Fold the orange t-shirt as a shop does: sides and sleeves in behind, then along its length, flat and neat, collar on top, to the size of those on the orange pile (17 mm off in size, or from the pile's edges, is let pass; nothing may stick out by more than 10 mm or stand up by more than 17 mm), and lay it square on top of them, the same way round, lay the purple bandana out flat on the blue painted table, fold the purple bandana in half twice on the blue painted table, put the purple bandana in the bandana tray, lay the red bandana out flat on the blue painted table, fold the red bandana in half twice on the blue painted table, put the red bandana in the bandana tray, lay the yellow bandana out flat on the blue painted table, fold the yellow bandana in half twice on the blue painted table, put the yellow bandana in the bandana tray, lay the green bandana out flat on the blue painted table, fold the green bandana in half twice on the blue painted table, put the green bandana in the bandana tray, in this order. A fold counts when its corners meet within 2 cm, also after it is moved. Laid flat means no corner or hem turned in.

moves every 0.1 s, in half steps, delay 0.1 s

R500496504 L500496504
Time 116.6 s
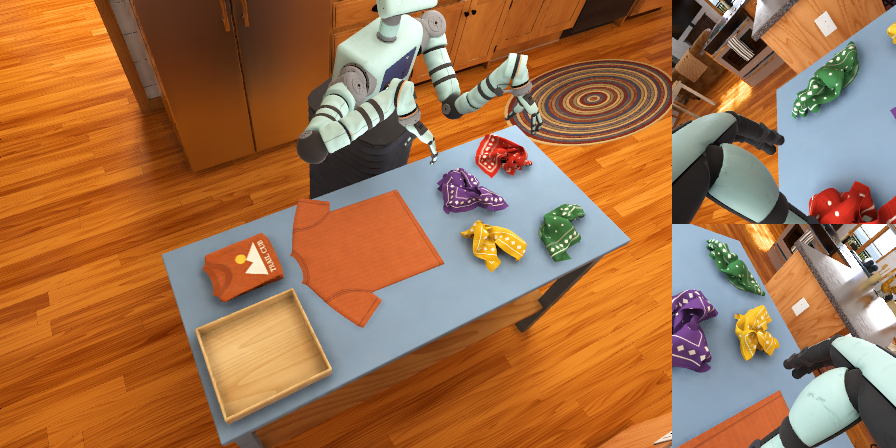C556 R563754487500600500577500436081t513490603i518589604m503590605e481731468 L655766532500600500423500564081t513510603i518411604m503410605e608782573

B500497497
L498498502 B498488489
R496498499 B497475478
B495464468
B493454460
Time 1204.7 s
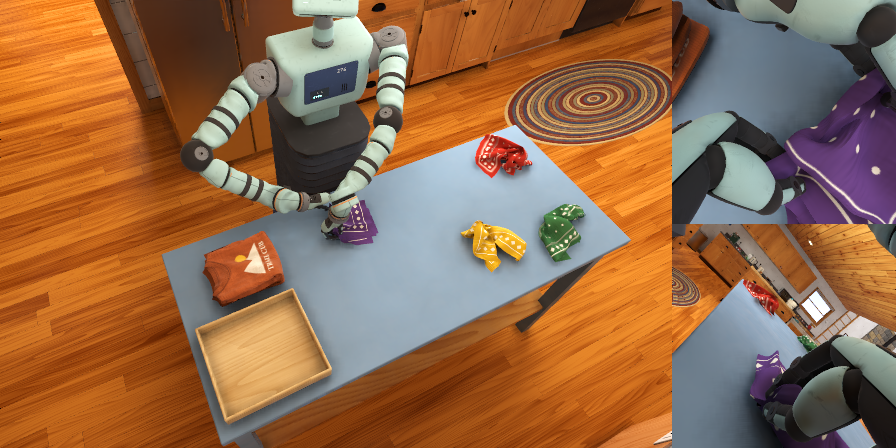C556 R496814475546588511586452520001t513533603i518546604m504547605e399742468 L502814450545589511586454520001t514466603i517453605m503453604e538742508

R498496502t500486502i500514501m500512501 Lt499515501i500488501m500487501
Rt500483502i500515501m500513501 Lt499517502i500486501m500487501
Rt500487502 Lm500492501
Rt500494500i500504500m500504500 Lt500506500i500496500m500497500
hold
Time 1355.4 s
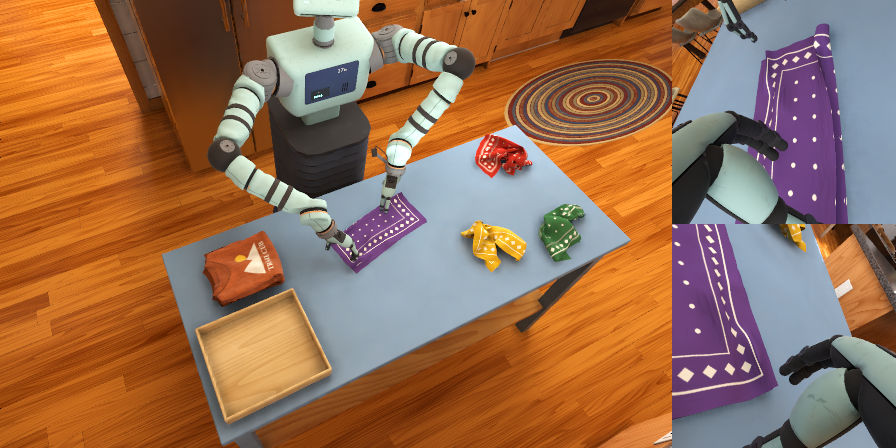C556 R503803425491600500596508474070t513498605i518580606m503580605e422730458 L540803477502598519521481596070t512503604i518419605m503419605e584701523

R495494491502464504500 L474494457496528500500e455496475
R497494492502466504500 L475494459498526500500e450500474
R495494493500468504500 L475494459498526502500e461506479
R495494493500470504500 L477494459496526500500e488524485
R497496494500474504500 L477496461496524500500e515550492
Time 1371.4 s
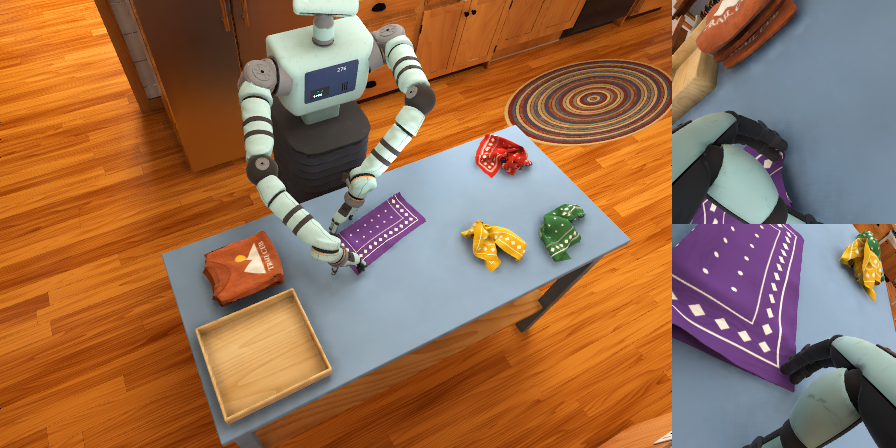C556 R509815416488599496595513528070t513498605i518581605m503581605e445748460 L505815458509599510567487573070t512503604i518419605m504420605e559721508

hold
L500498502m500498500
R499502504 L500494502
R499494504 L500486502
R500484502m499503500 L500478502
R500474504 L500472504m500501500
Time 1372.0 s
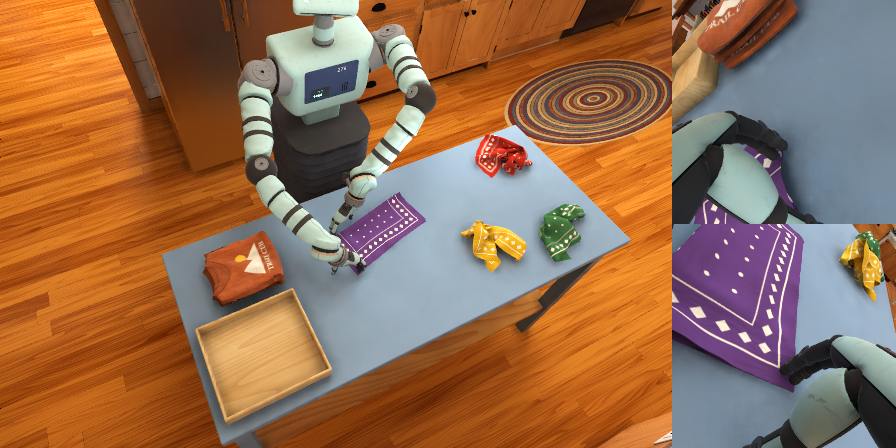C556 R508814416487599496595513528070t513498605i518580606m503582606e445748460 L505814458509599510567486573071t512503604i518419605m503418605e559720508

R501468506m500499499 L501468506
R499468506t500494499i500506499m501503499 L503470506t500503500i500497500m500497500
R497472508t500492499i500507499m501505499 L507474505t500507499i500496500m500493500
R497474510500498498500 L513476504
R494474517500496498500i500504499 L525476505498502502500i500496500
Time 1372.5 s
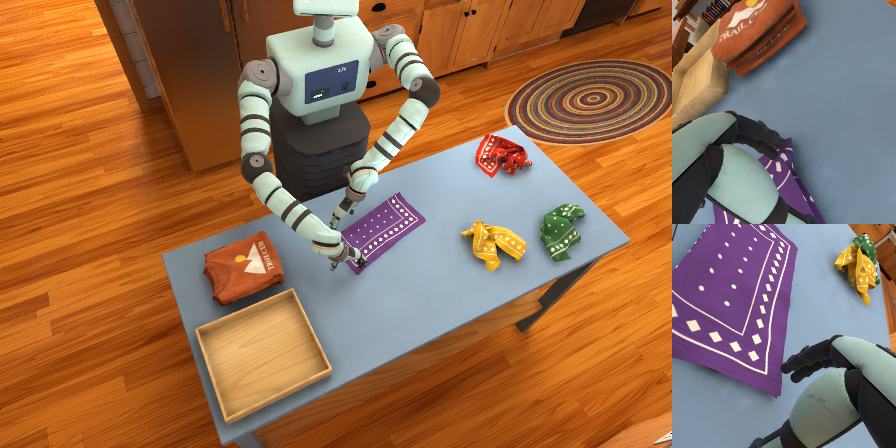C556 R508808417486599496595514528079t513494604i518585605m503586605e442743458 L506807458509599510567486573076t512505604i518416605m503416605e561715509

R489472524502496498500 L535476508i500496500
R488470530502496498500i500501500 L545476508498502502500
R486472534502494498500 L552476510498504502500
R483472538503494496500 L558476509496506502500
R481472541503492496500e458482503 L564476508497504504500
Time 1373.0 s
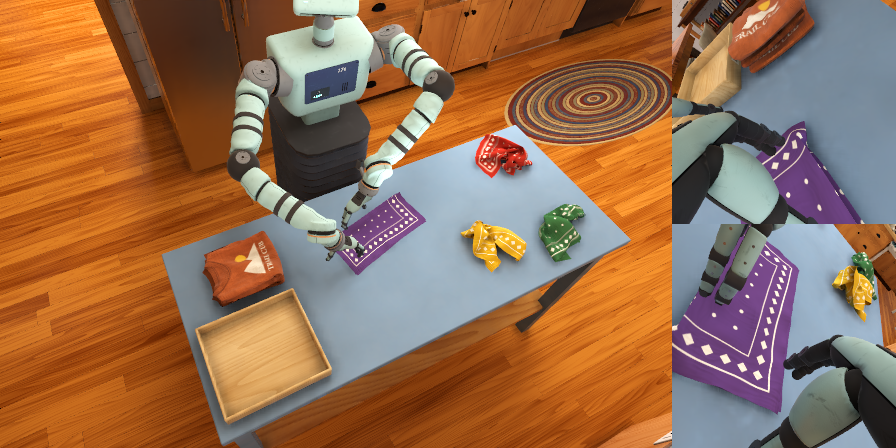C556 R505801423489599496594512532081t513490603i518589604m503588605e432740458 L516801459508599508569489572081t512510603i518413605m503412605e572712513

R479474543503492496500 L568478510499504504500
R479474545503492496500 L570476511496506502500e563514538
R479474545503492496500 L570478511496506502500e557514539
R477474543503492496500 L570480509497504504500e553518540
R479478541504492498500 L568480510497504504500
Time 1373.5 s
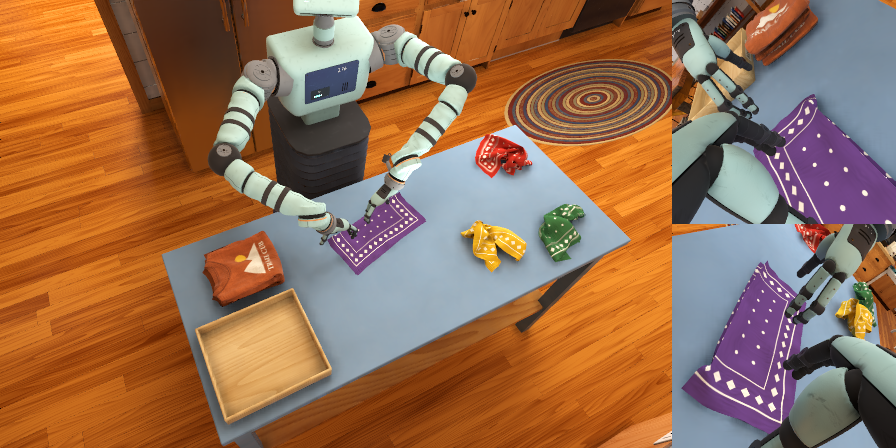C556 R500794434494600497592507539081t513490603i518588605m503588605e420735459 L535795461505600504573494569081t512510603i518413605m503412605e590713524

R481480541502492498500 L564482508498506502500
R483480538501494496500 L559484507498504502500
R484482532503494496500 L553486507496504502500
R485486528504494498500 L543488507498504502500
R489488524 L535488506498502502500
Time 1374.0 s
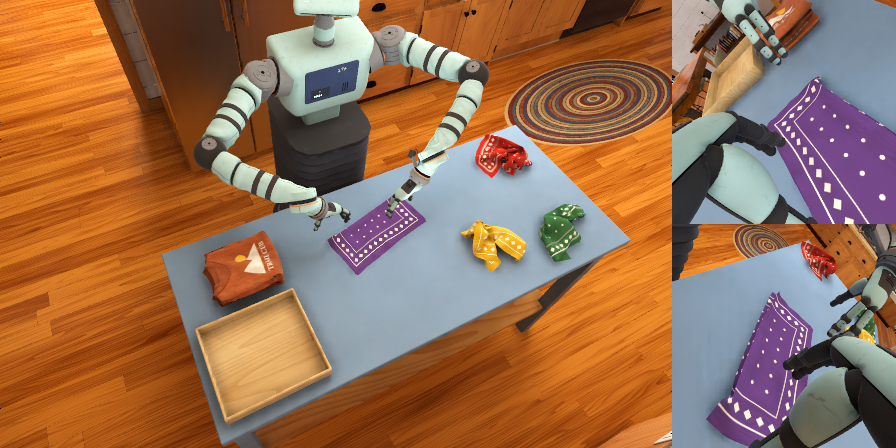C556 R495789444498600499589503545081t513490603i518588605m503588605e411732461 L552790462502600501576498565081t512510603i518413605m503412605e602718535

R492490517502498498500 L525490503
R495494511 L515496504
R497496506500498500500 L506496503
hold
hold
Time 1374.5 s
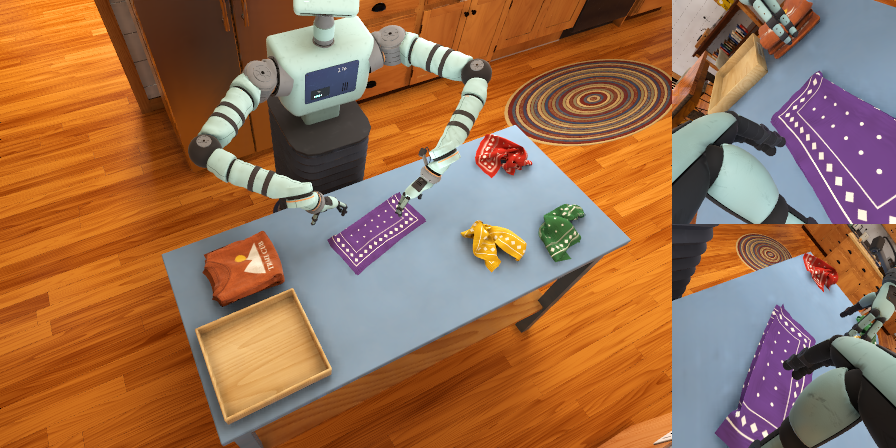C556 R493787448499600500588501547081t513490603i518588605m503588605e408731462 L558789463501600500576499565081t512510603i518413605m503412605e605720539

hold
hold
hold
L496496502
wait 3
R503498506 L500498500
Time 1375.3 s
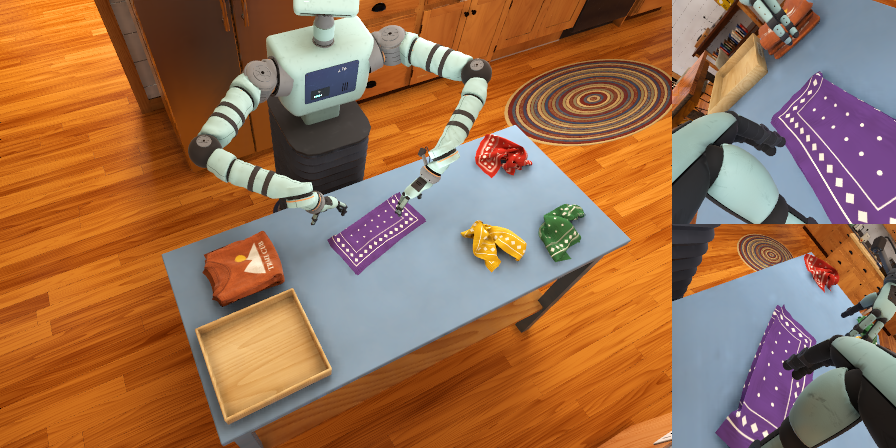C556 R493787448499600500588501547081t513490603i518588605m503588605e408731462 L557789463501600501576499565081t512510603i518413605m503412605e605720538

R507500509 L500498496500502502500
R514502516500498500500 L497500490
R519504522 L496504484
R524504527500496500500 L494504481498502500500
R528506531500494498500 L491504479
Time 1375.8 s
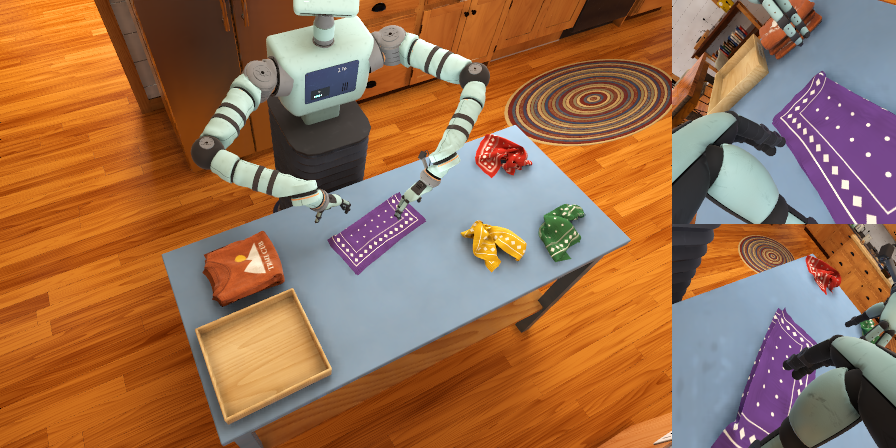C556 R496789451499600500588501548081t513490603i518588605m503588605e410732462 L557790459500600501577500564081t512510603i518413605m503412605e604722536

R530508533 L493504479500502500500
R532510532500496500500 L493506477
R532510532500494500500e531508492 L489506477498502500500
R532510530500496498500e531506492 L488508481
R531510526502496498500 L488508485498502500500
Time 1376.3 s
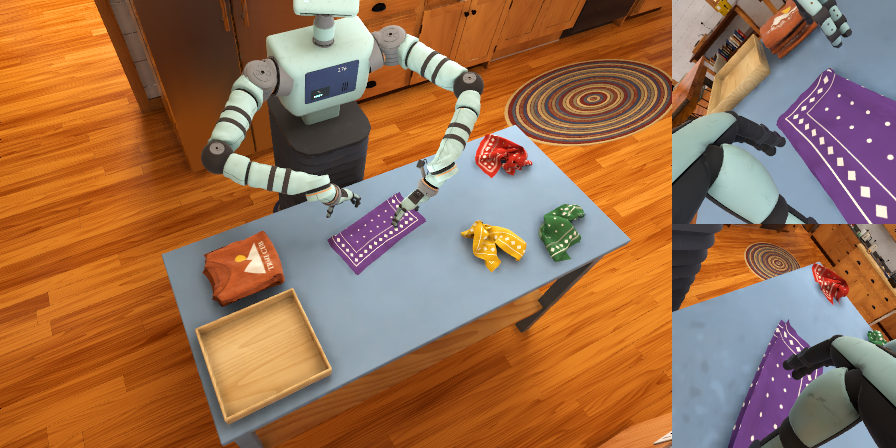C556 R505792460499600500585501552081t513490603i518588605m503588605e416735460 L554792453499600500578500562081t512510603i518413605m503412605e599726531

R531510522 L487508490
R531510518500496500500 L487508492500502498500
R530512516 L485510496
R530514514500496498500 L482514498498502500500e486508488
R532516514500496498500 L482516498
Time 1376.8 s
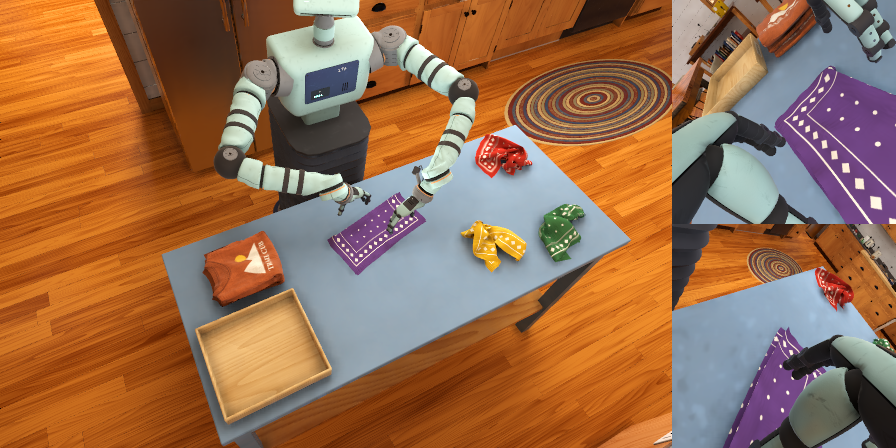C556 R514796464500600501583500555081t513490603i518588605m503588605e424738458 L551796450500600500579500561081t512510603i518413605m503412605e595729527

R534518514 L482518498
R534520514500496500500 L480520499
R530518512 L482518500500502500500
R528516511498498498500 L482518500
R525516509498498498500 L484516500
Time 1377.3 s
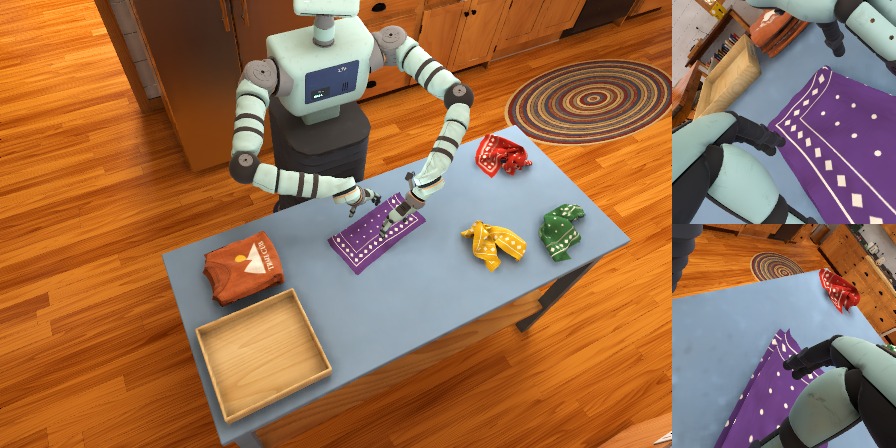C556 R523802467500600501581500558081t513490603i518588605m503588605e434743458 L545802449499600500580501560081t512510603i518413605m503412605e592732524

R519512510500498500500 L488512501
R513508508500498500500 L490508503
R508504503 L494504503
R504500503 L496500502
hold
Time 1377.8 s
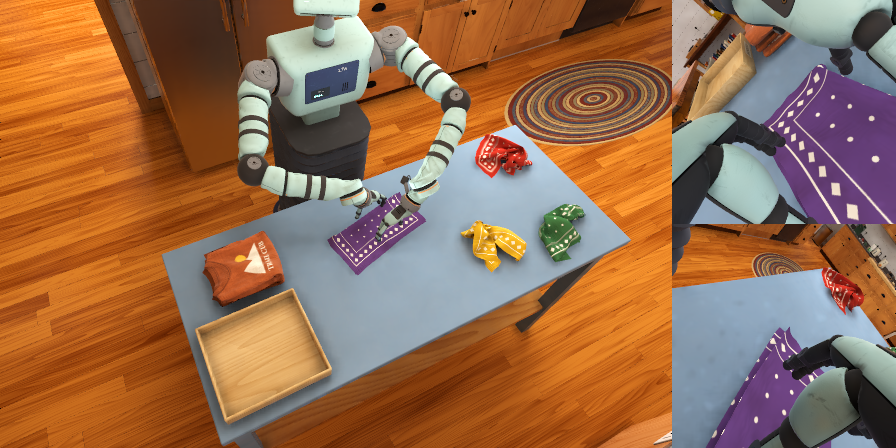C556 R528805469500600501580499559081t513490603i518588605m503588605e439746459 L543805448499600500580501560081t512510603i518413605m503412605e590734523

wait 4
R498498500
hold
hold
hold
R498500502 L498500502
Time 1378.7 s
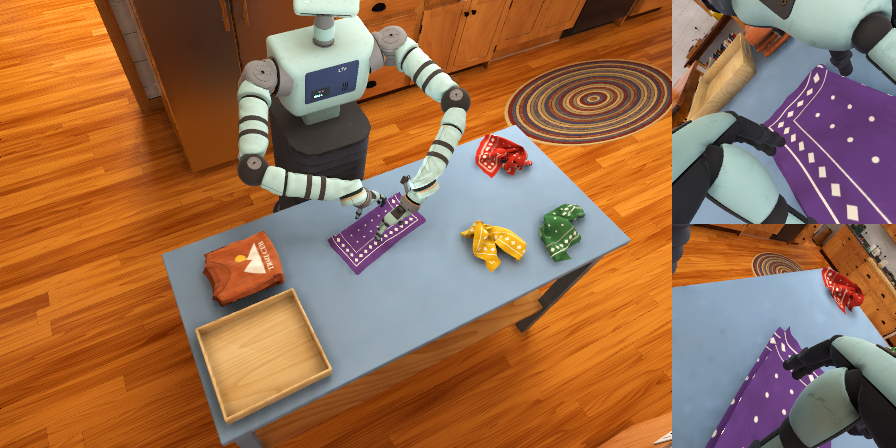C556 R527805469500600500580499559081t513490603i518588605m503588605e439746459 L543805448499600500580501560081t512510603i518413605m503412605e590735523

R498502502 L500502502
R500506502500498500500 L500506502
R500510502 L498510502
R500512502500498500500 L498512502500498500500
R500514502 L500514502
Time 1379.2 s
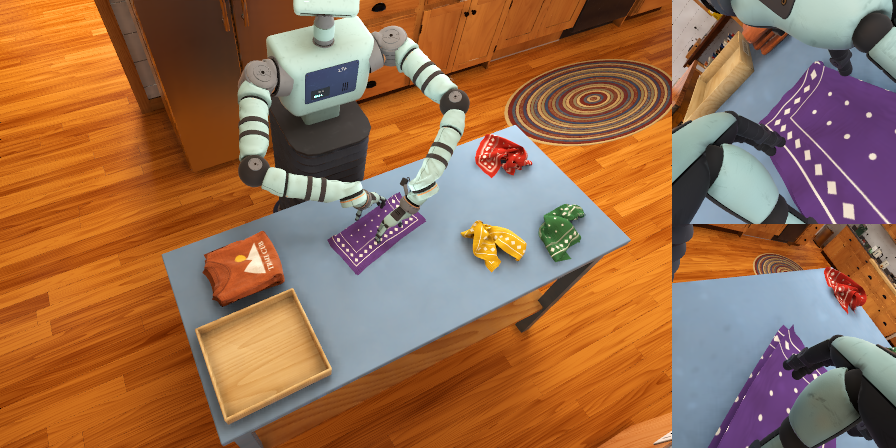C556 R527808469500600501580499560081t513490603i518588605m503588605e440747459 L543808448499600500580501560081t512510603i518413605m503412605e590736523

R500516500500498498500 L500516502498498500500
R500518500500496498500 L498518502
R500518502500496500500 L500518502500498500500
R500516502 L500516502500496500500
R500512502500498500500 L498512502
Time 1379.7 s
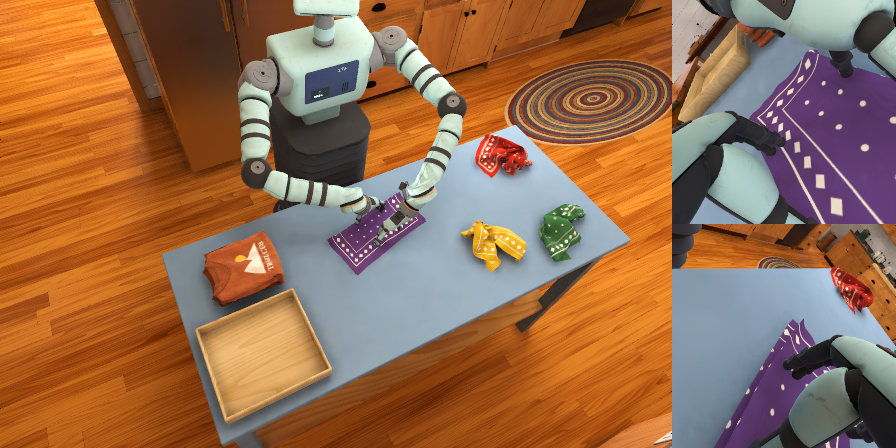C556 R528813468501600501578499562081t513490603i518588605m503588605e441751460 L543813448499600499579501561081t512510603i518413605m503412605e589740523

R500510502 L498510502
R500508502 L500508502
R500504502498498500500 L500504502500498500500
hold
hold
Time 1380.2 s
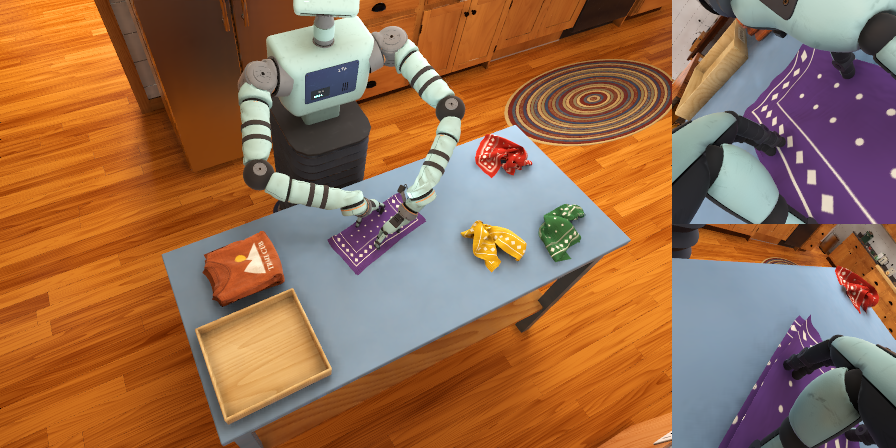C556 R528816468501600500577499564081t513490603i518588605m503588605e442753461 L543816448499600499578501563081t512510603i518413605m503412605e588742523

hold
R498498502 L500498504
R498500502 L499500504
L498502502
R500500502 L500502502
Lm500499500
R498500500 Lt501500500
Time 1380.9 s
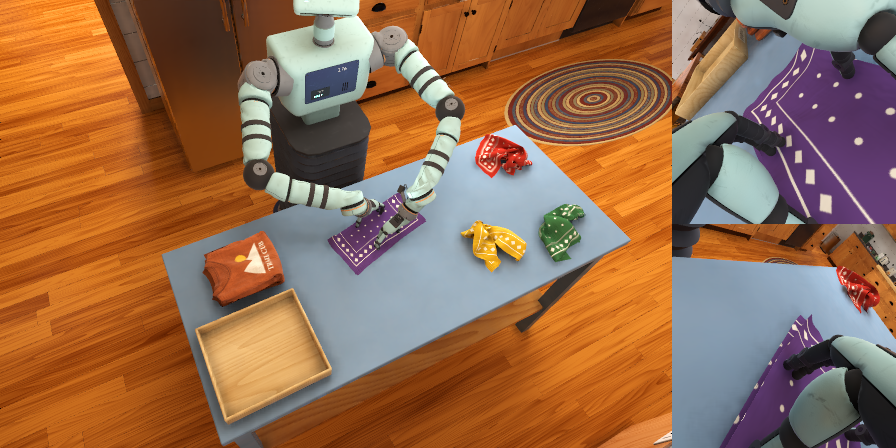C556 R528816468501600500577499564081t513490603i518588605m503588605e442754461 L543817448499600499578502563081t512510603i518413605m503412605e588743523

R498502500 L498502502
R500502502500500500500 Lm501499500
Rm501500501
hold
Rm501501501 Lm500500501
hold
Rt500501500
Lt501499500
hold
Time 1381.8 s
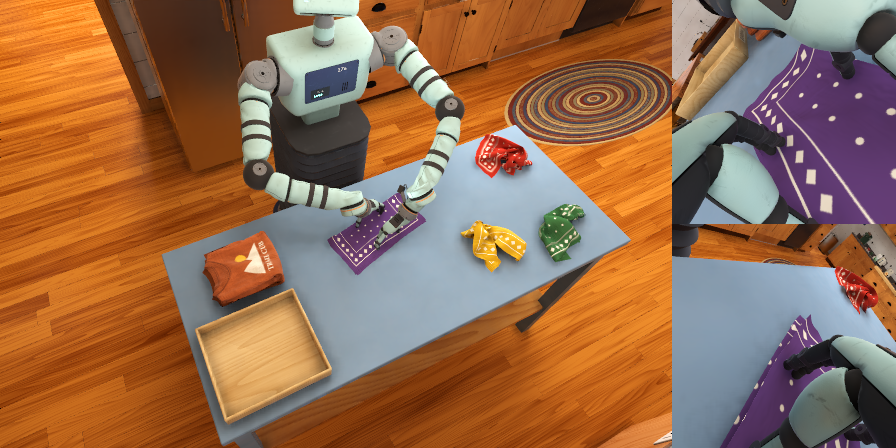C556 R528817468502600501577498564081t513490603i518588605m504589605e442754461 L543817448499600499578502563081t513510603i518413605m503411605e588743523

Rt500502501
Rt500506502i500498501m500499500 Lt500495502i500501500m500501500
Rt500512502i500493501m500493500 Lt500488502i500507500m500507500
Rt500515501i500488501m500489500 Lt500484501i500511500m500512500
Ri500489500m500488500 L500504502m500512500
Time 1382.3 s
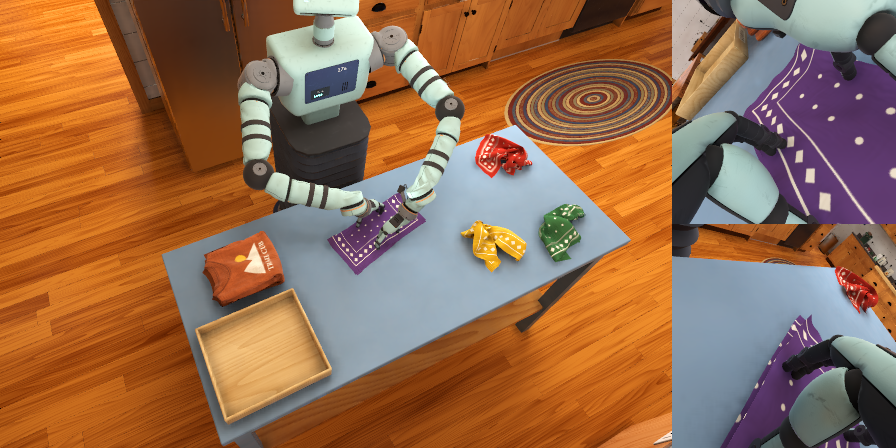C556 R528816468501600501577499564079t513493604i518584606m504586605e442754461 L543816448499600499578502563078t513506604i518418606m503414605e588743523

Rt500512500i500490499m500488500 Lt500488500i500509499m500512500
Rt500512500i500490500m500488500 L498504502t500488500i500510500m500512500
Rt500507500i500495500m500489500 Lt500492500i500506500m500512500
Rt500507500i500495500m500495500 Lt500492500i500505500m500505500
R498504500t501502500i500499500 L500502502m500505500
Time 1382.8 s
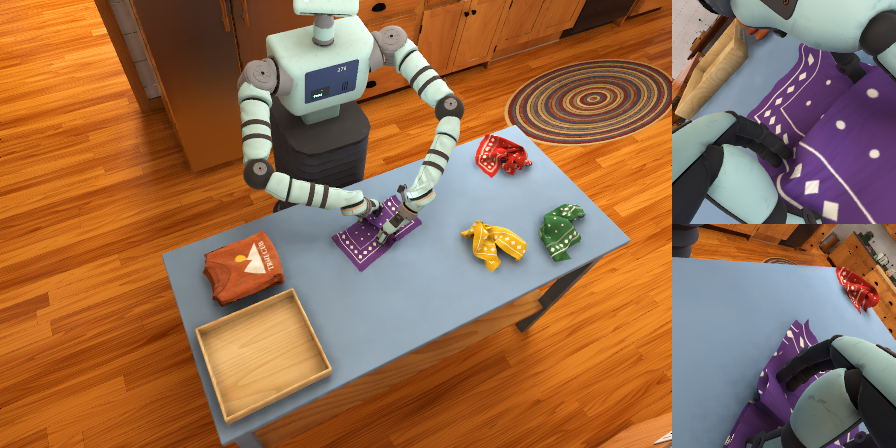C556 R528816468501600500577499564051t512506604i518571605m504570605e442754461 L543816448499600499578501563050t512494604i518431605m504430605e587743523

Rt501506500i500497500 Li500503500m500500501
R498502500t501510500i500495500m500498500 Lt501491500i500505500m500502500
Rt501513499i500492499m500497499 Lt501487499i500508499m500503499
Rt501512499i500492499m500496499 L498504502m500504499
Rt501510499i500493500m500495500 Lm500504500
R500502502t500505500i500497500 Lt500496500i500502500
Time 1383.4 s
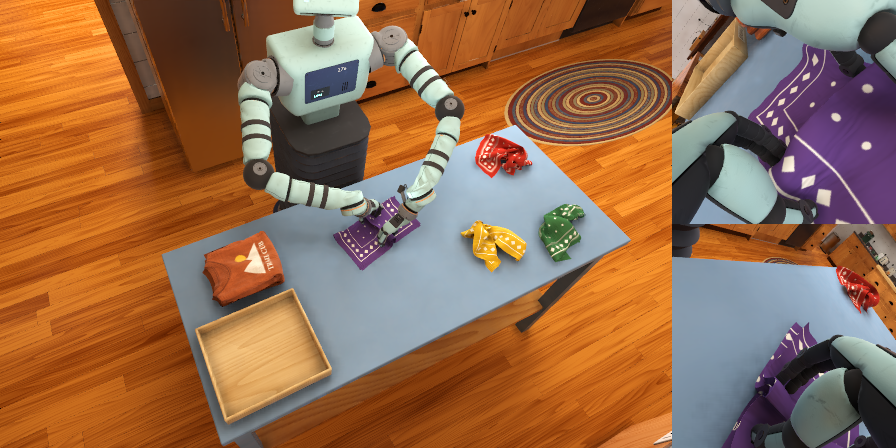C556 R528816468501600500577499564037t513516604i518563605m504567604e442754461 L543816448499600499578501563035t513484604i518440604m504434604e587743523

Rt500502500m500497500 Lm500502501
Ri500499500m500497500 Lt500500501i500500501
R498504500t500499500 Lt500501500m500502500
hold
hold
Rt500498501
R498502500
L500504504t500501501
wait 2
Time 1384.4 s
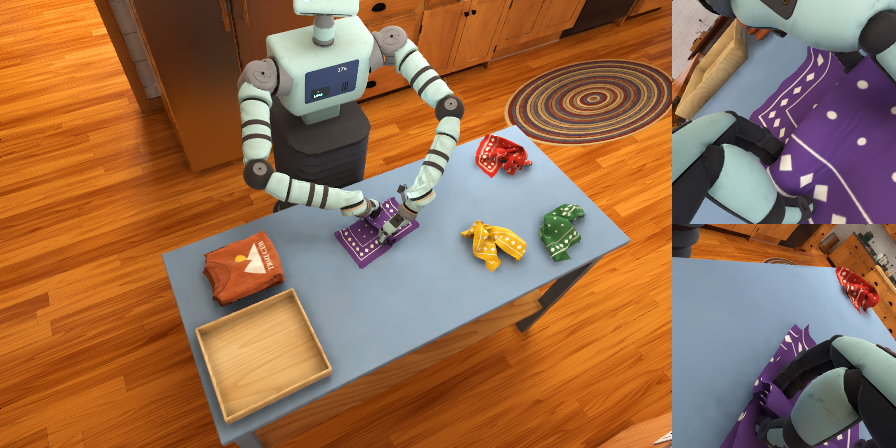C556 R528816468501600501577499564028t513520604i518561605m504561605e442754461 L543816448499600499578501563030t512482604i517441605m504437605e588743523

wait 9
Rt500501500i500498500m500499500 Lt501499500i500502500m500502500
Rt500504500i500495500m500497500 Lt501495499i500504499m500503500
Rt501508498i500493499m500496499 Lt501491498i500507498m500504499
Rt501509498i500493499 L498502502i500506499m500504500
R500502502i500494499m500496500 L498502502t501492499m500503500
Rt500505499 L498502502i500503500m500503500
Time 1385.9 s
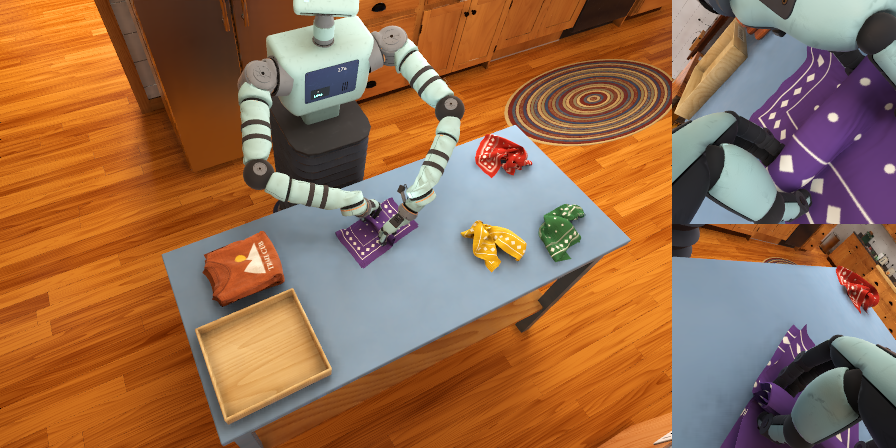C556 R528816468501600501577499564019t513525603i518556604m504558604e442754461 L543817448499600499578501563019t513475603i517447604m504441604e588743523

Rm500497500 Lt500496500m500503500
R498502500t500504499i500496499 Lt500496499i500503499m500503500
Rm500498499 Lt500496499i500503499m500503500
Rt500504499i500496499m500498500 Lt500496499i500503499m500503500
Ri500496499 Li500503500
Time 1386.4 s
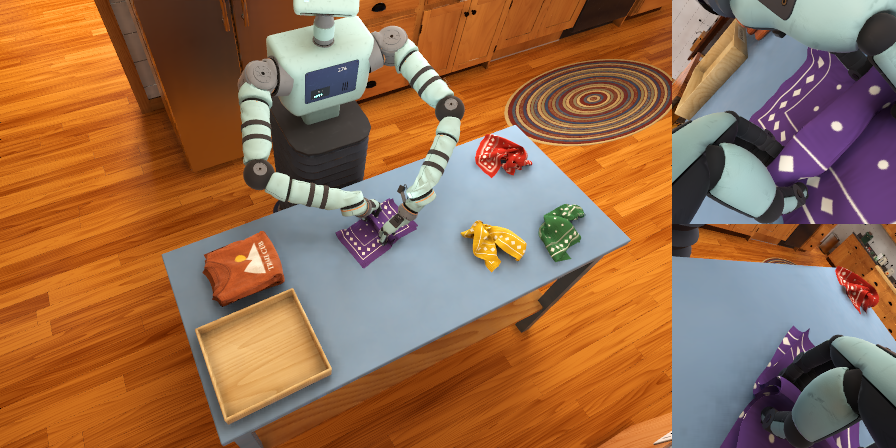C556 R528817468501600501577499564012t513529602i518553604m504554604e442754461 L543817448499600499578501563011t513471602i517450604m504444604e588743523

R498502502 Lt500497500
Rt501504500i500495500m500499500 L500502504
Ri500496500 Lt500497499i500502499m500502500
R498504500m500499500 L500504504t500497499i500503499m500503500
R498504500t501505499i500495499m500498500
hold
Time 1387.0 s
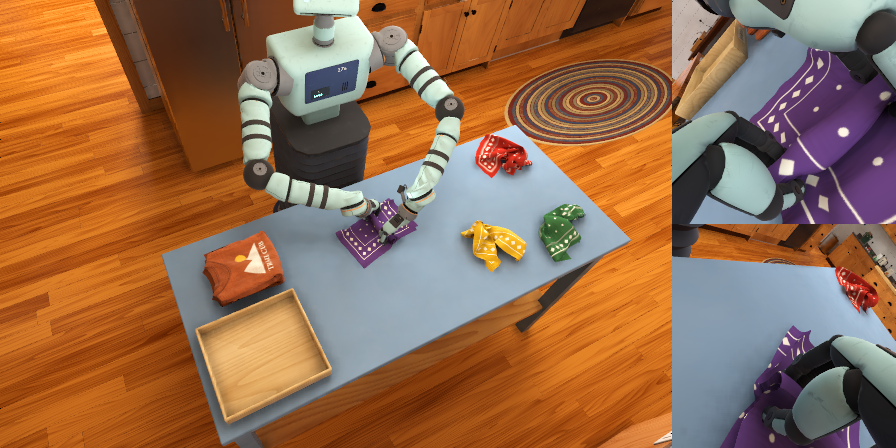C556 R528816468501600501577499564009t513530603i518551605m504552604e442754461 L543817448499600499578502563006t513468602i518452603m504447604e588743523

Rt501506499m500498500
R498502500i499495499m500498500 Lt500497499
hold
Rt501505499i499495499m500498500
Ri500495499m500498500
Rt501505498
Rt501506498i500495498m500498499
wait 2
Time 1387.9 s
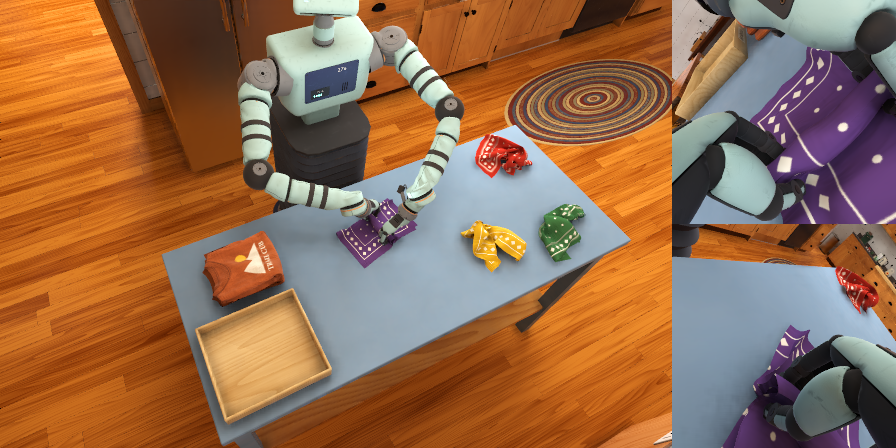C556 R528817468501600501577499564002t512533603i518547604m504548604e442754461 L543817448499600499578502563005t513468602i518453603m504448604e588743523

R500502502
Rt502508498i499494499m500498500 Lt501495499i500504499m500502500
Rt503514495i499490497m500496499 Lt501489496i499508497m500504499
Rt503514494i499490496 L502502502t501488496m500505499
R500502502500502500500t503516493i500489495m500495498 L502500502t501488495i499509497
R500500502 L502498502
R498494502i500489496 L502494502t502488495m500503499
R498488502 L500486502i500510496m500504499
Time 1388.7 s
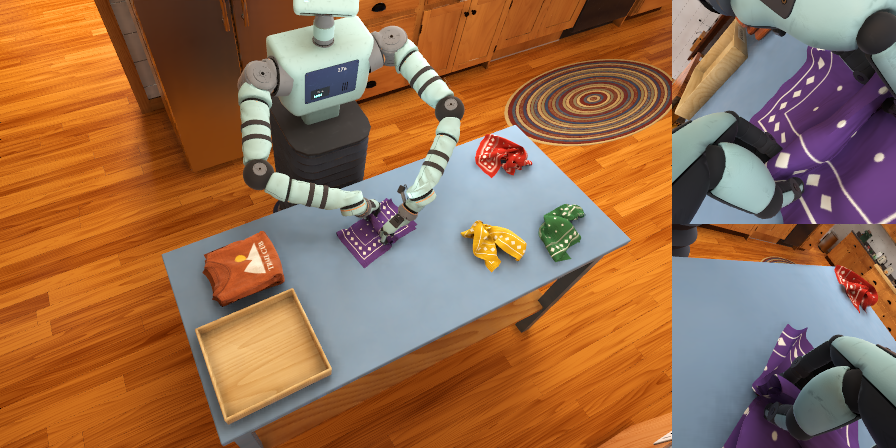C556 R528816468501600501578499563001t512534603i518547604m504547604e442754461 L543817448499600499578501563001t513466602i517453604m504451603e588743523

R499478504m500495498 L498476502
R499468504 L499466504t502487495i500511496
R499462504m500495498 L499460504
R500456504 L500456502502502500500m500504499
R500452502500502500500 L500452502t502486495i499511496
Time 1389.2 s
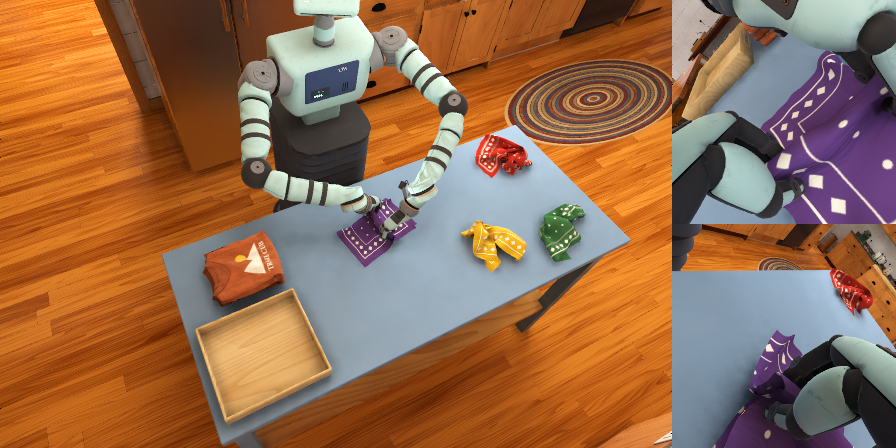C556 R528810468501600500578499563000t512533603i519546605m504547604e441750460 L543810448499600499578501563001t513466602i518453604m503452604e590738523

R498452502 L498452502500500500500
R498452502 L498450502t502485494i499512495m500505498
R498452502 L498452502e502470500
R500454504 L498454502t502484494e500472498
R500458504 L500458500e500480500
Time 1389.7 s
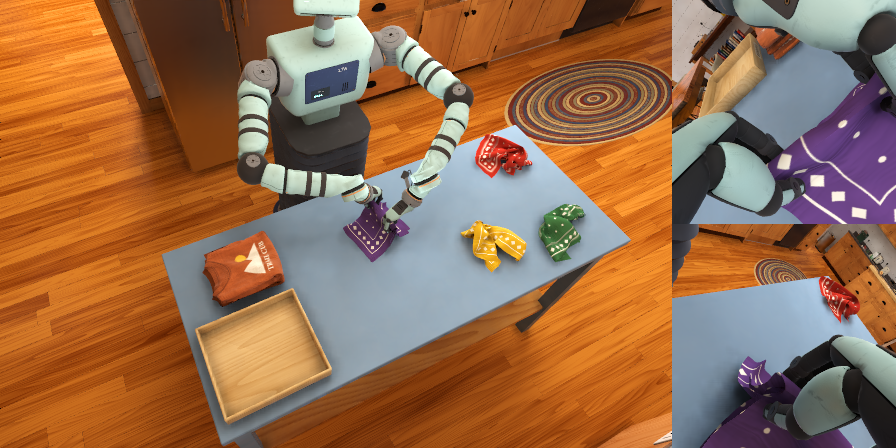C556 R528798468501600500578499562000t512533603i519546605m504546604e439743458 L543798448499600500578501562001t513467603i517454605m503452604e592730524

R500464502 L498466502500502500500e500486500
R500470502 L500470502t502484493i500513495m501505498
R503476506500502500500 L502476504
R507480509i498489495 L507478507502502498500
R514482514502504498500 L514480514502504498500m500506498
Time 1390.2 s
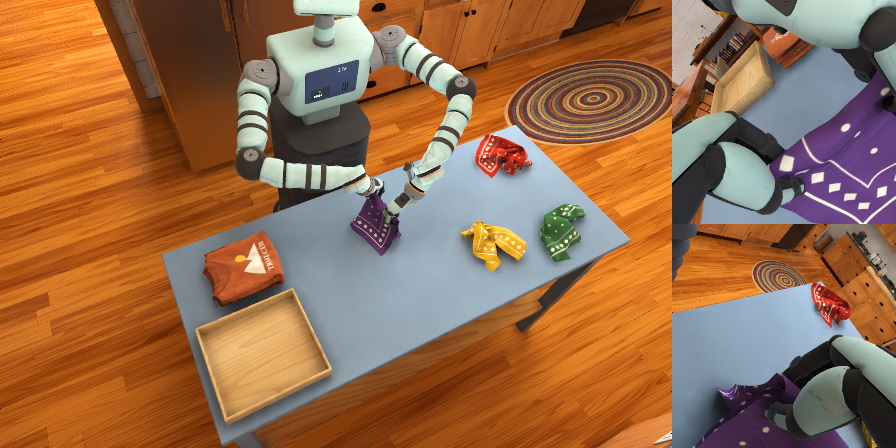C556 R529789469501600500579499562000t512533603i519546605m504547604e439738457 L543789448499600500579501562001t514466603i518453605m503452604e592724524

R523482519503504496500 L518482518502504498500
R529482525503504496500t503517493 L525484521503506496500t501483493
R532482528503506496500 L529482525503506494500i498514494
R536484532503508494500 L532482528503506494500
R538484534503508494500i500488495e531494502 L534484530503506494500m501506497
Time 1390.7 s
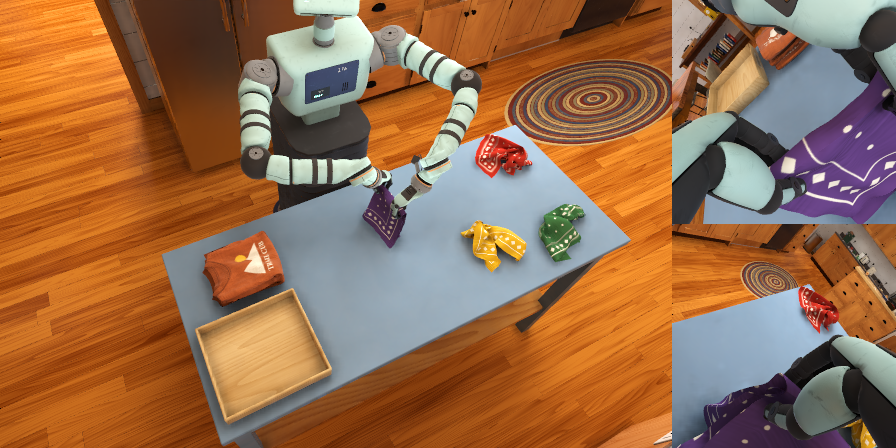C556 R535785474504600503581495558000t512534603i517546605m504547604e444736457 L550785452503600502581496558001t514467604i519454605m503453605e596721528

R540484533503506494500 L534484532503508494500
R540486533503506494500 L536486532505508495500
R541486535503508494500m500494498 L536486530505508495500e512486517
R540488533503508494500 L534486528503506494500e512488517
R536488532503506494500 L532488528503506494500t501482492e512492517
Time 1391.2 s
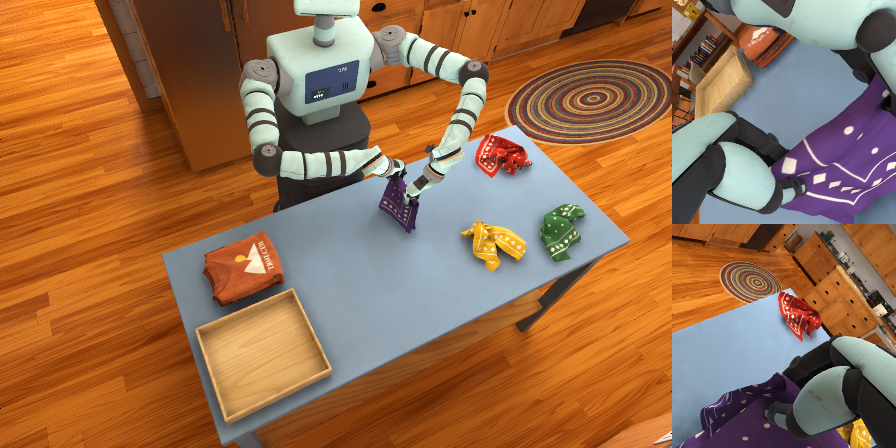C556 R547781483510599506585489552000t512534603i519546605m504547605e452735458 L560781461509600505585490552001t514467604i519454605m504453605e602718535

R532490528503506494500 L530490527503506494500
R527492525503506494500 L525492521503506496500
R523492519 L518492518503504496500
R514492514501502496500 L512494513
R507494509 L507496509502502498500
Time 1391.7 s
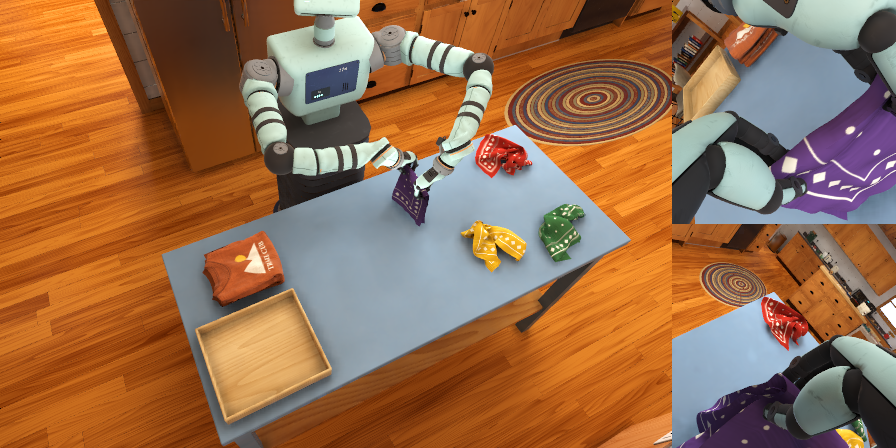C556 R557779490515599508586483547000t512533603i519546605m503547605e459735460 L568779467514599507587484547001t514467604i519454605m504453605e605715540

R503496506
hold
L498496500
hold
hold
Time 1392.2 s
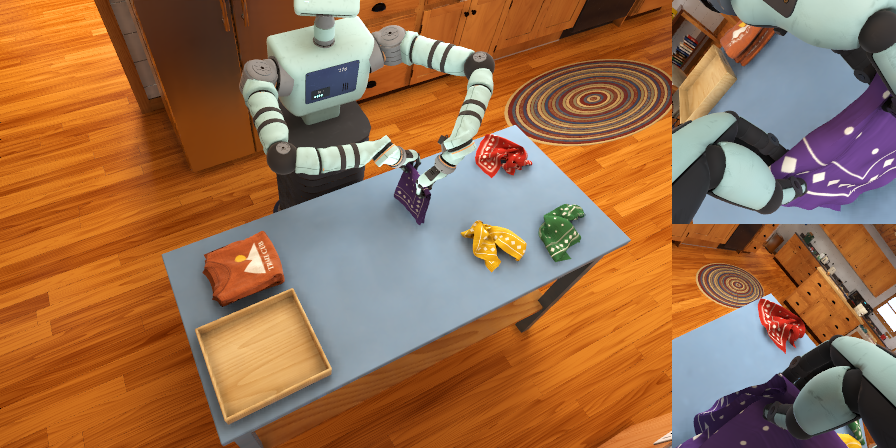C556 R558779491516598508586482547000t512533603i519546605m503547605e460735461 L569779468515599508587483546001t514467604i519454605m504453605e606715541

hold
R496498502
R494498503 L496496500
hold
hold
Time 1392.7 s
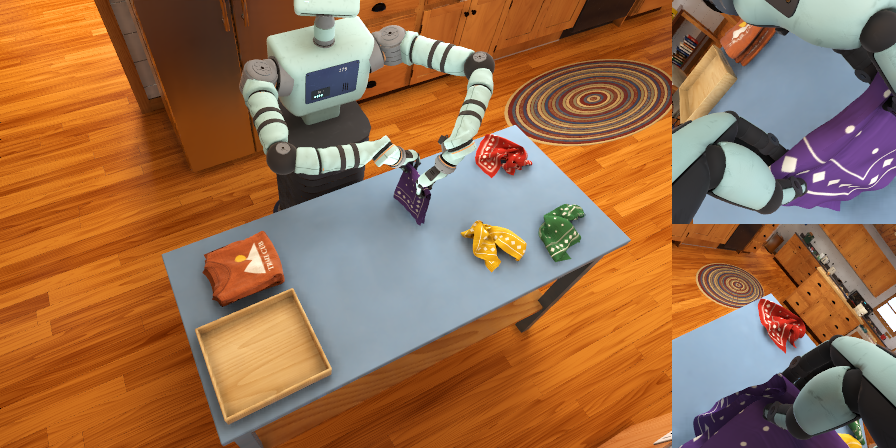C556 R558779491516598508586482547000t512533603i519546605m503547605e460735460 L569779468515599508587483546001t514467604i519454605m504453605e606715541

hold
hold
hold
hold
hold
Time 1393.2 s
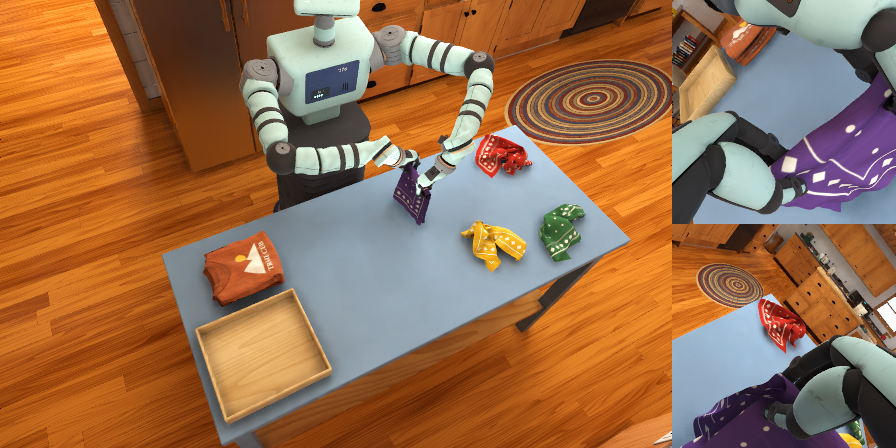C556 R558779491516598508586482547000t512533603i519546605m503547605e460735460 L569779468515599507587483546001t514467604i519454605m504453605e606715540

hold
hold
hold
hold
hold
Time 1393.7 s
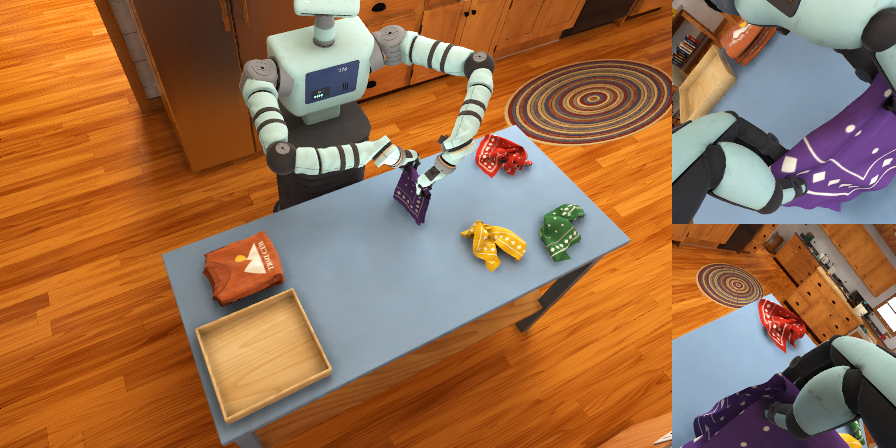C556 R558779491516598508586482547000t512533603i519546605m503547605e460735460 L569779468515599508587483546001t514467604i519454605m504453605e606715540

hold
R496498500500502498500 L496498500500500498500
R492500499501502496500 L492500499501500496500
R488502498503500494500 L488502498503500494500
R485504494505500491500 L483504496503500492500
R481506494505500491500 L481506494503500490500
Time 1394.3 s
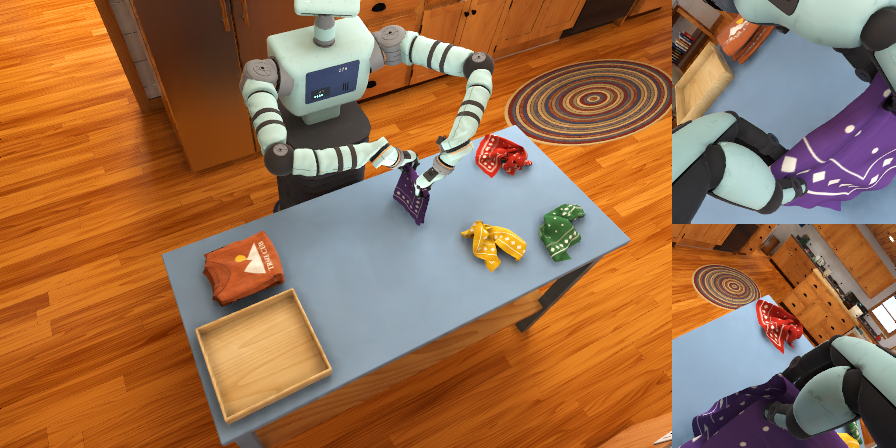C556 R557780490519598509586479546000t512533603i519546605m503547605e458737460 L568780467517598509587480546001t514467604i519454605m504453605e604715539

R479506495505500489500 L479506495505500489500
R481504492505500489500 L479504495505500489500
R479504493505500491500 L479504493505500491500
R477504491503500492500 L479504493503500492500
R477504493503500494500 L475502491503500492500
